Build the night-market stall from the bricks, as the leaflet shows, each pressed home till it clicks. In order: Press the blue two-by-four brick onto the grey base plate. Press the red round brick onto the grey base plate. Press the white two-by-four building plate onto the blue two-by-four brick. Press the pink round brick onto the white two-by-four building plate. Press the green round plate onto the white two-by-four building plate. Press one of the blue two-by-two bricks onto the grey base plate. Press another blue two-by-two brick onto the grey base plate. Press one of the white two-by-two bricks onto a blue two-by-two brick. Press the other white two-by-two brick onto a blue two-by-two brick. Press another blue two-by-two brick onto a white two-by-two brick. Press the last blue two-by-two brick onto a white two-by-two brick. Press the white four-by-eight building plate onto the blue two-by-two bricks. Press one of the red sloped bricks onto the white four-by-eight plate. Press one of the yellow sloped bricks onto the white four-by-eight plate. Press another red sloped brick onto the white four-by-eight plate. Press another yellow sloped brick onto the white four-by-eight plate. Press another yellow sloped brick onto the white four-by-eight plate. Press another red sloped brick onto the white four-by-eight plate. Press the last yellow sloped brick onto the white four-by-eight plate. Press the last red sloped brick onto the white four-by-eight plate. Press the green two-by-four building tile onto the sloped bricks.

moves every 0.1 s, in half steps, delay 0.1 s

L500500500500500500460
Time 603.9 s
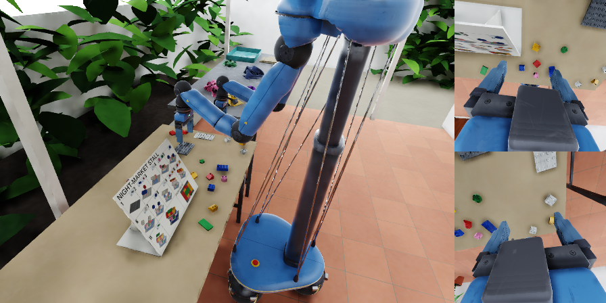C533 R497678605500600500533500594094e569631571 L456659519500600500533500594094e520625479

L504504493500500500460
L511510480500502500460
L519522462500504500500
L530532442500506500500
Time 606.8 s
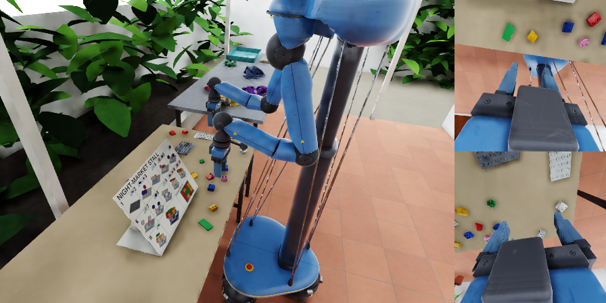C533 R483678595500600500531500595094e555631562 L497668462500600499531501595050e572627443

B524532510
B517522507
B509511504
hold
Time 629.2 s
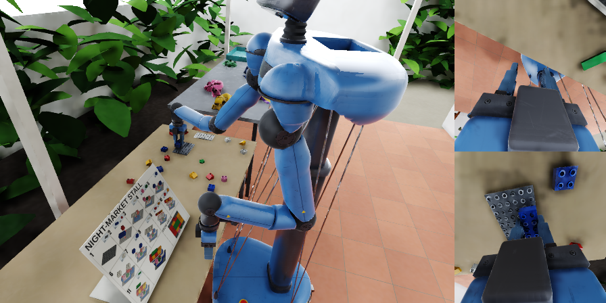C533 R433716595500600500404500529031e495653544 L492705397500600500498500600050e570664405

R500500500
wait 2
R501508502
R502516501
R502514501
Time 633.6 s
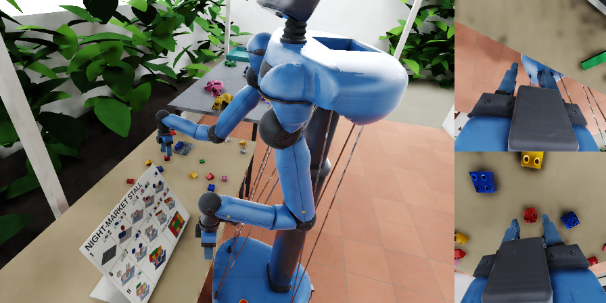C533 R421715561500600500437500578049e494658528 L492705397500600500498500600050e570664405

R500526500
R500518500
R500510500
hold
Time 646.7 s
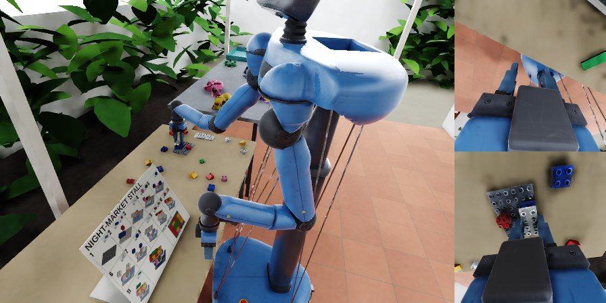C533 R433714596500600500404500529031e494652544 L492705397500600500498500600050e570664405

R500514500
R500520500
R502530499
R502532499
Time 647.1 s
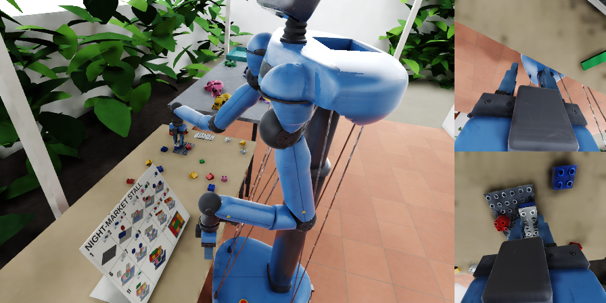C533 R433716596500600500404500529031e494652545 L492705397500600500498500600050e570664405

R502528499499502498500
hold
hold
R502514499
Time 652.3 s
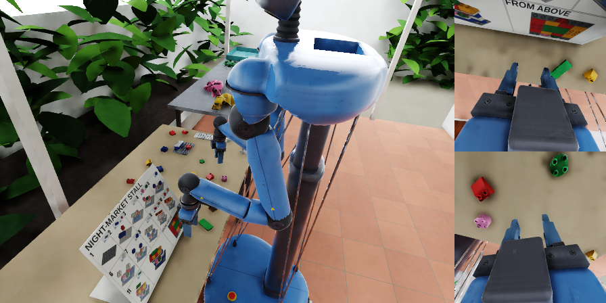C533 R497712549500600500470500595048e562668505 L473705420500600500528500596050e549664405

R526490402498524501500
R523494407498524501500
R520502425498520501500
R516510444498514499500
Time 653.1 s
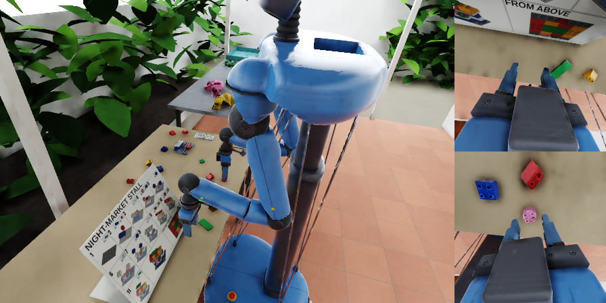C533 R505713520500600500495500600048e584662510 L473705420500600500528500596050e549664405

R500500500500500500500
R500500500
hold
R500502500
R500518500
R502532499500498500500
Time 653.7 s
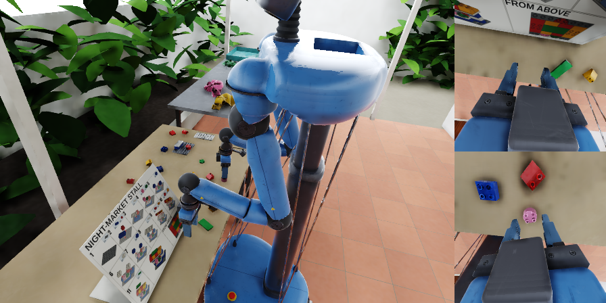C533 R505713520500600500495500600048e584662510 L473705420500600500528500596050e549664405

R502534499
R500526500
R500518500
R499510498
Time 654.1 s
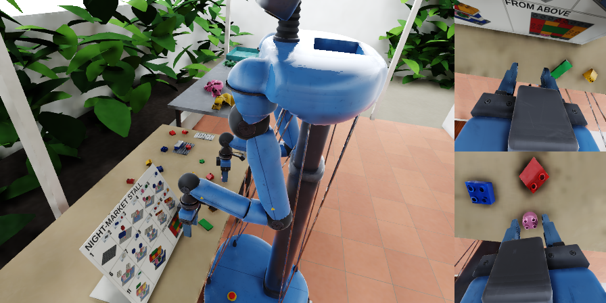C533 R505720520500600500494500600048e584662510 L473705420500600500528500596050e549664405

R499504498
hold
hold
R501500502500500500460
R500500500500500500460
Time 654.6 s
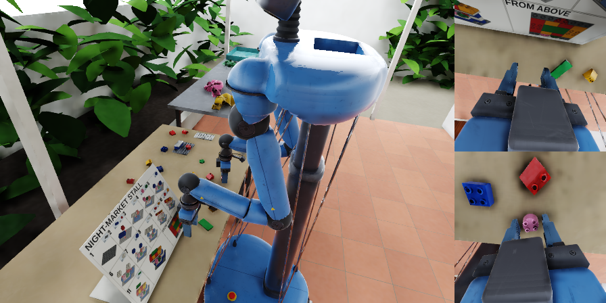C533 R505722520500600500494500600048e584662511 L473705420500600500528500596050e549664405

R500500500500500500460
R500500500500500500460
R500500500500500500469
hold
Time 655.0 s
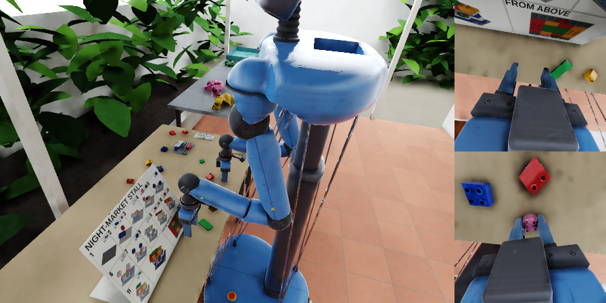C533 R505722520500600500494500600030e584662511 L473705420500600500528500596050e549664405

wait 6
R501500502
hold
hold
hold
R497484505
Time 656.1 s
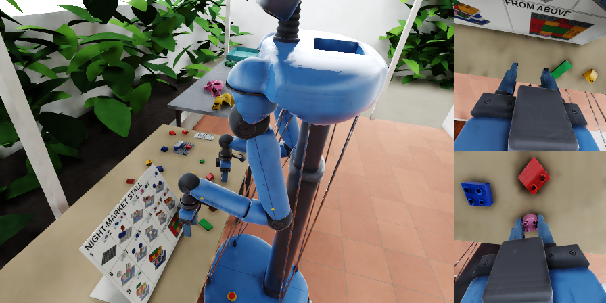C533 R505722520500600500494500600030e584662510 L473705420500600500528500596050e549664405

R487470514500502500500
R466468538500506500500
R448472561500508500500
R436480572500510500500
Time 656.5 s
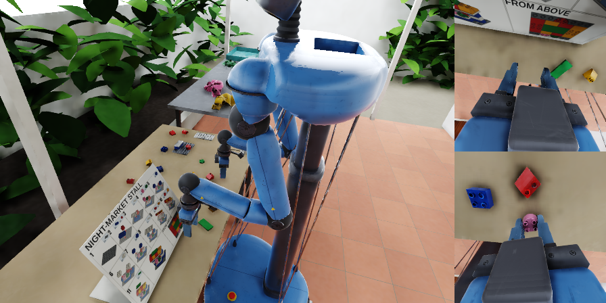C533 R502717524499600500496500600030e580664508 L473705420500600500528500596050e549664405

R431486578501510498500
R430488580502510499500
R430488580502510499500
R432488580502510499500
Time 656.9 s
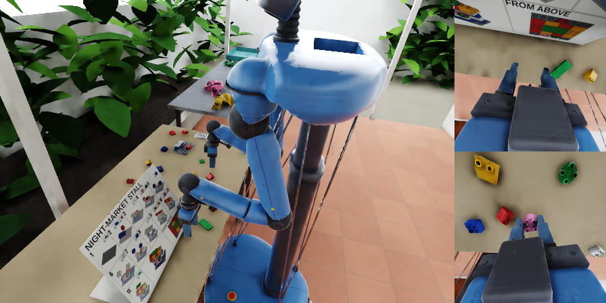C533 R486713541500600499503501600030e559669510 L473705420500600500528500596050e549664405

R432488580500512500500
R431490578500510500500
R431488578502510501500
R432488580502510501500
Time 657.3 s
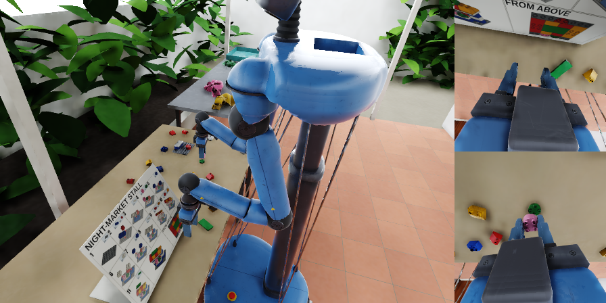C533 R471711559501600499511501599030e538669520 L473705420500600500528500596050e549664405

R429488578500510500500
R429488578500510500500
R431488578502510501500
R433488577502510501500
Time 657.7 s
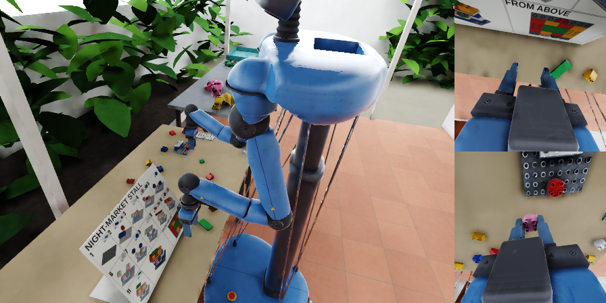C533 R455708576501600499519501598030e520664533 L473705420500600500528500596050e549664405

R435490575501510502500
R442494565501508502500
R452498554502508501500
R464506543
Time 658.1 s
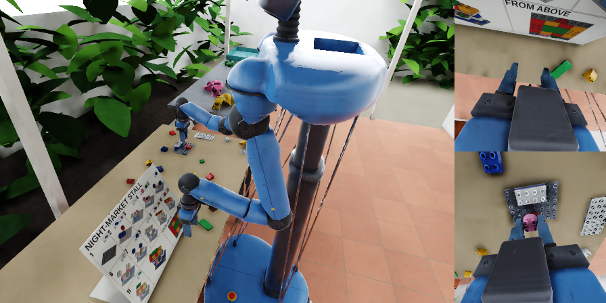C533 R441707592500600499526501597030e505653546 L473705420500600500528500596050e549664405

R473512530500504500500
R486514516
R495512505
R500508500
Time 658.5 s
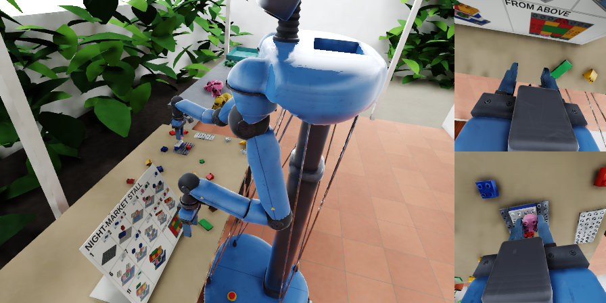C533 R434709599501600499529500596030e498646552 L473705420500600500528500596050e549664405

hold
hold
R499506498501500502500
R498514499
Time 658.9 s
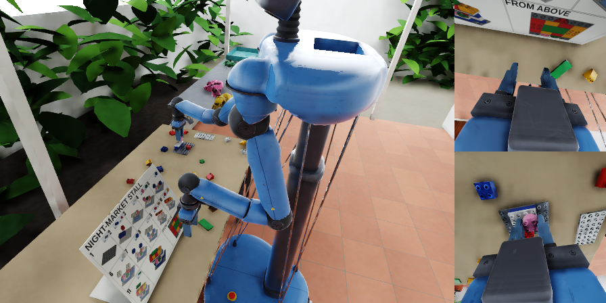C533 R434710599500600500529500596030e498646552 L473705420500600500528500596050e549664405

R500514500500498500500
R500512500
R500516500
R500520500
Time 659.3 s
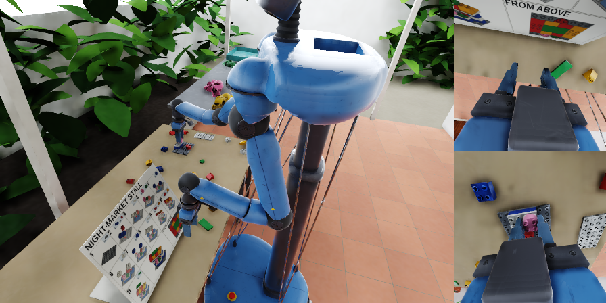C533 R434713599500600500529500596030e498646552 L473705420500600500528500596050e549664405

R500520500
hold
hold
R500508500
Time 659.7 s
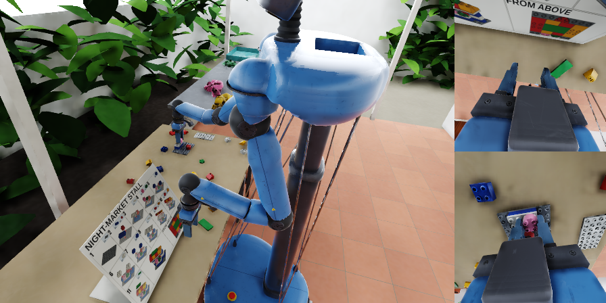C533 R434714599500600500529500596030e498645552 L473705420500600500528500596050e549664405

R500500500500500500512
hold
hold
hold
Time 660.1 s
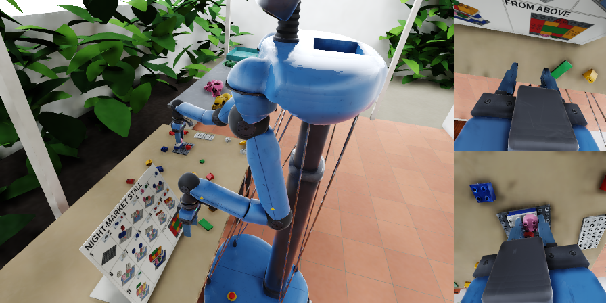C533 R434714599500600500528500596033e498646552 L473705420500600500528500596050e549664405

R502494499
R502480499
R503468495500498500500
R521466476500488500500
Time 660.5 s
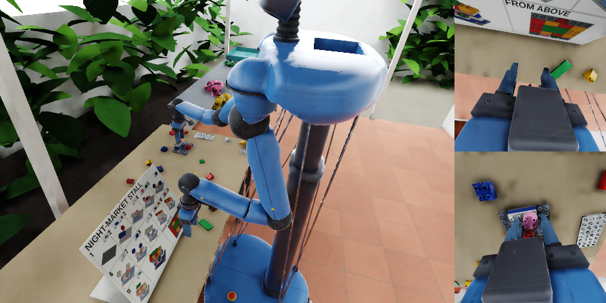C533 R434711599499600500528500596042e498647552 L473705420500600500528500596050e549664405

R542470454500476500506
R557484440500468500500
R563500432499464498500
R566508429499464498500
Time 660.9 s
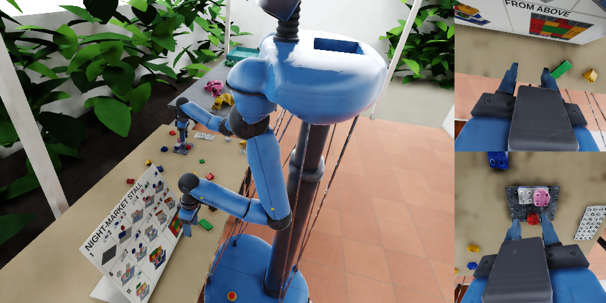C533 R444706589499600500510500600048e507655544 L473705420500600500528500596050e549664405

R564510429499464498500
R564510429499464498500
R565510431500464500500
R563512434498466501500
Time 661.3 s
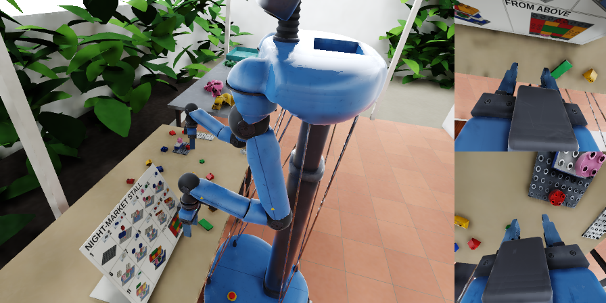C533 R458708574499600501482499598048e522665532 L473705420500600500528500596050e549664405

R558516437498468499500
R547520449499474498500
R536524462500480500500
R520522480
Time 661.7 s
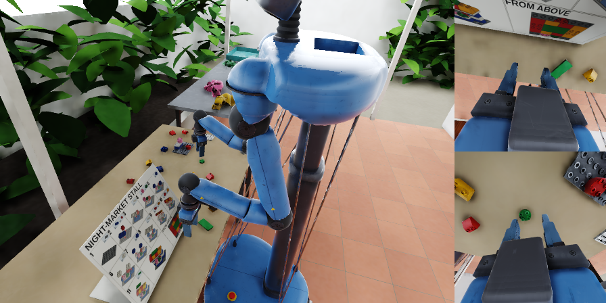C533 R470711561499600500461499592048e536669522 L473705420500600500528500596050e549664405

R506518492499496498500
R501510498
hold
R500500500
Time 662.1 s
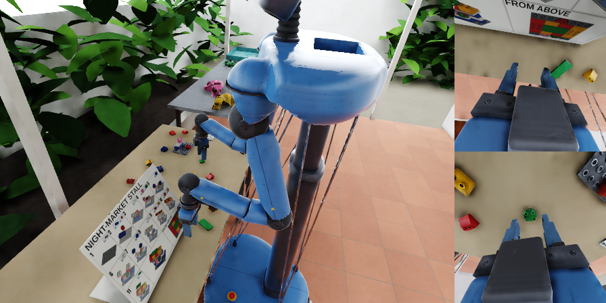C533 R472715559500600500457500590048e540670519 L473705420500600500528500596050e549664405

hold
R500502500
R500518500500502500500
R500534500
R502534499498502501500
R502526499
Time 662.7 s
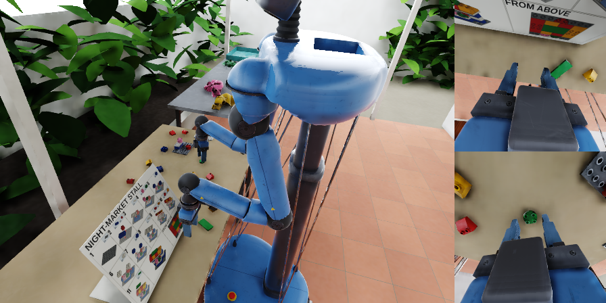C533 R472719559500600500458500591048e540670519 L473705420500600500528500596050e549664405

R500516500
R500510500
hold
hold
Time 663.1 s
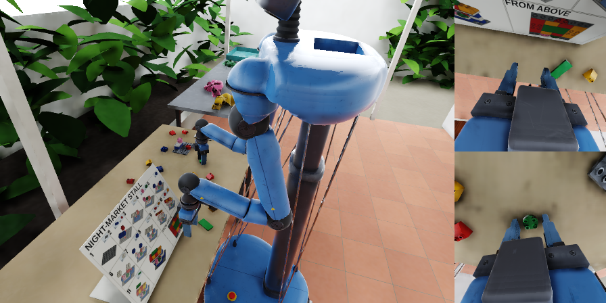C533 R472723559500600499459501591048e541670519 L473705420500600500528500596050e549664405

R500500500502500499460
R500500500500500500460
R500498500500500500460
hold
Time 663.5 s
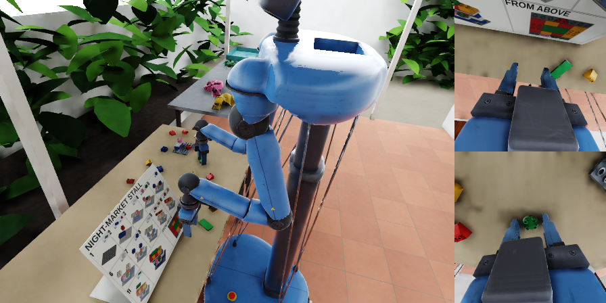C533 R472723559500600500459500591048e541670519 L473705420500600500528500596050e549664405

R500500500500500500460
R500500500500500500469
hold
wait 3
R495484503500494500500
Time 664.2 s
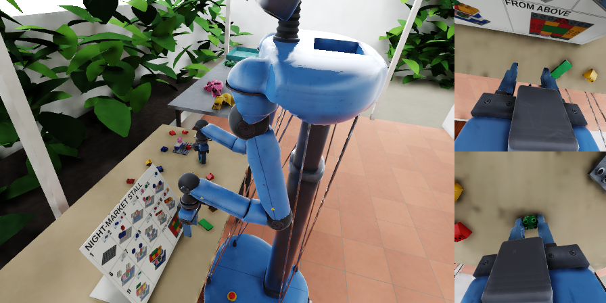C533 R472723560500600500459500591031e541670519 L473705420500600500528500596050e549664405

R485466512500486500500
R459458533500472500500
R434458555500458500500
R418462565500452500500
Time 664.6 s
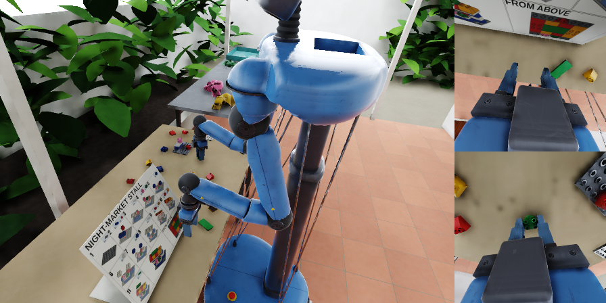C533 R468717563500600500448500586030e535669522 L473705420500600500528500596050e549664405

R413466570500450500500
R415466570500450500500
R420468564501450502500
R428474556502456501500
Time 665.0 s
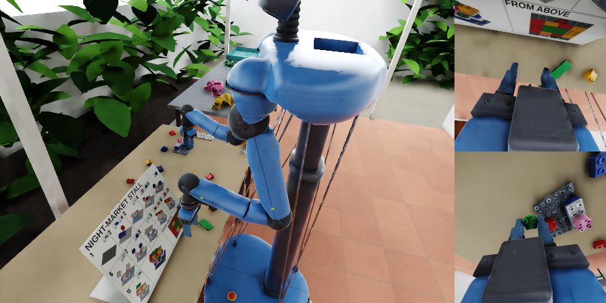C533 R449709578501600499420501560030e515662536 L473705420500600500528500596050e549664405

R438482549502464501500
R450492540501472502500
R462502530501480502500
R480510518501488502500
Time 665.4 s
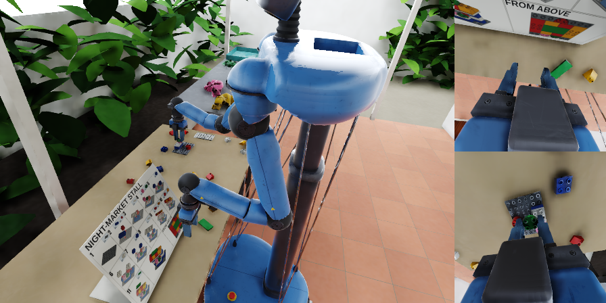C533 R434706589500600499406500534030e501651545 L473705420500600500528500596050e549664405

R493512506
R498508501
hold
R502500499
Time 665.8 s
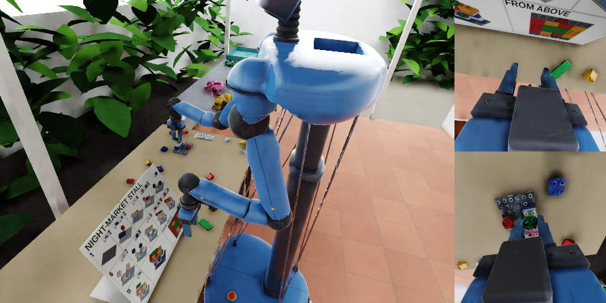C533 R432708591499600499404500529030e498649547 L473705420500600500528500596050e549664405

hold
hold
hold
R500510500
R501520502501502498500
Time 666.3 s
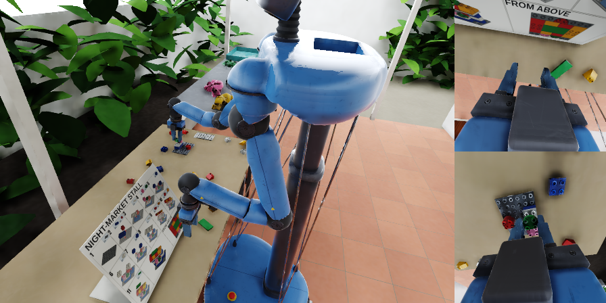C533 R432708591499600500404500529030e499649547 L473705420500600500528500596050e549664405

R501522502
R500520500
R501514502
R501506504
